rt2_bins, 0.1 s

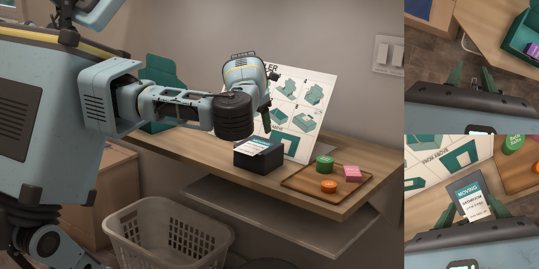R 416 -469 145, 27 -8 -96, -30 -95 0, 75. L 394 319 159, 35 -1 -94, 0 -100 1, 41. Base. Camera -896 -1200 738, 75 54 -38, 58 -82 -2

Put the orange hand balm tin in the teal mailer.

0 127 109 127 128 127 127 89 128 128 128 128 128 128 161 128 128 128
